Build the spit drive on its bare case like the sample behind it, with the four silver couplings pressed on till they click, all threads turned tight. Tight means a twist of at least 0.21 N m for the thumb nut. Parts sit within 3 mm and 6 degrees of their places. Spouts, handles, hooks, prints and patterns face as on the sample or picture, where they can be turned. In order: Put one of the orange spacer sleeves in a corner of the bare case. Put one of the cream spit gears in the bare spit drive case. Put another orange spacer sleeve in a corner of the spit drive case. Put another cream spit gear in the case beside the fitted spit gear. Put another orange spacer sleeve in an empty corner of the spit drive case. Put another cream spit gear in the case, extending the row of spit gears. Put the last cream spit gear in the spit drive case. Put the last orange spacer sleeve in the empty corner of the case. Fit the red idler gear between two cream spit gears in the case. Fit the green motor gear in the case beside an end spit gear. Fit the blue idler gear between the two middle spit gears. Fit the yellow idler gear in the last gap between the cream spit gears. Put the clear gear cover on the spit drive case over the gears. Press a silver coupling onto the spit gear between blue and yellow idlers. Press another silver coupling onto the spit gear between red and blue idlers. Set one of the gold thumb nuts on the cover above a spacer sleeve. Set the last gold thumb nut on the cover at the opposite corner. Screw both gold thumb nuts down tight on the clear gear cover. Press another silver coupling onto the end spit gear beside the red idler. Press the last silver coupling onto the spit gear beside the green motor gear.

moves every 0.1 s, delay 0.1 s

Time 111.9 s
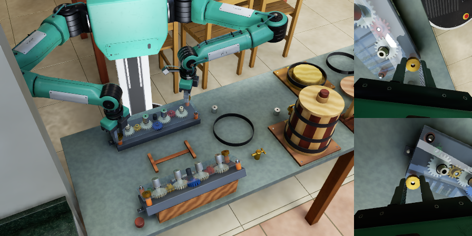C546 R443760467500600500571500570027e353691479 L511760521499600500543500590027e598690553

R499499501500552500500 L500499501500551500500
R499499501500552500500e500499500 L499499501501551500500
R499499501500552500500 L499499501500551500500e500497499
R499499501500551500500 L499499501500551500500
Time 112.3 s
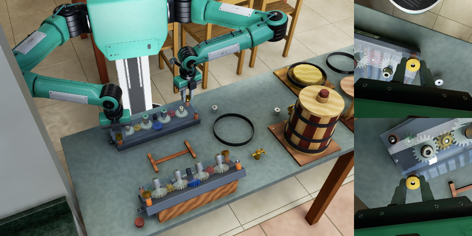C546 R443760467500600500600500508027e353691479 L511760521499600501590500543027e598689553

R499499501500551500500 L499499501500551500500
R499499501500551500500 L499499501500551500500e500497499
R500499501500551500500 L500499501500551500500
R500499501500551500500 L500499501500551500500
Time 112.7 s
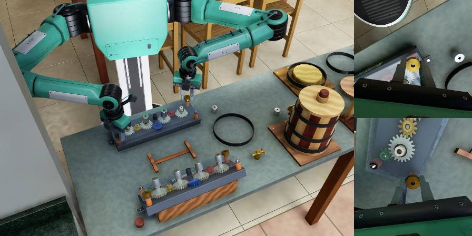C546 R443760467500600500576500435027e353691479 L511760521500600501594501466027e597687552

R500499501500551500500 L500499501500551500500e499496499
R500499501500548500500 L499499501500548500500
R500499501500529500500 L499499501500530500500
R500499501500510500500
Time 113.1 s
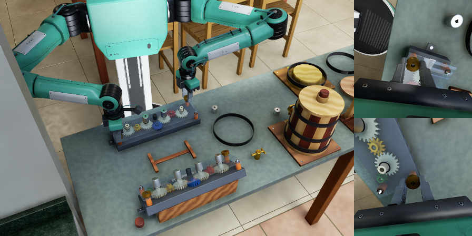C546 R443760467499600500515500401027e353692479 L511760521500600500548500413027e597686552

hold
hold
R500499500500499500511 L500499501500500500511
hold
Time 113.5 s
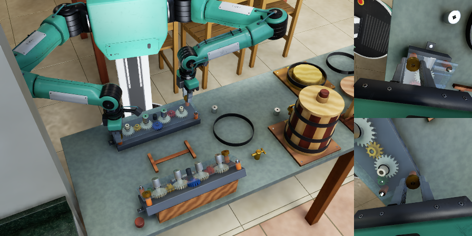C546 R443760467499600500511500401027e353692479 L511760521500600500545500411031e597686552

hold
hold
R499499501500496500500 L499499501500496500500
R499499502500478500500 L499499501500478500500
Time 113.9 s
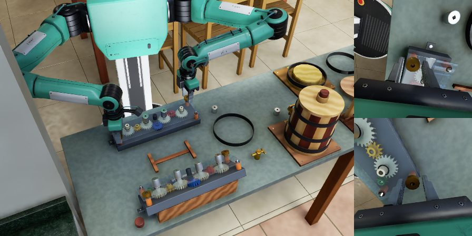C546 R443760467499600500514500401038e353692479 L511760521500600500548501412038e597686552

R500499501500459500500e502498499 L499500501500459500500
R500499501499451500500 L500500501500451500500
R499500501499450500500 L500499501500449500500
R499500501500449500500 L499499501500449500500
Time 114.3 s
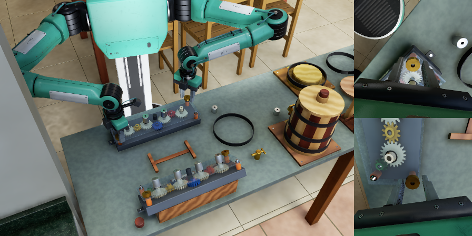C546 R443760467499600500567500426038e353691479 L511760521499600501589501454038e597687552

R500498500500449500500 L499499500500449499500e499500498
R499499501500449500500e500498500 L500500501500449499500
R499499501500449500500 L499499501500449500500
R500498501500449500500 L499498501500449500500
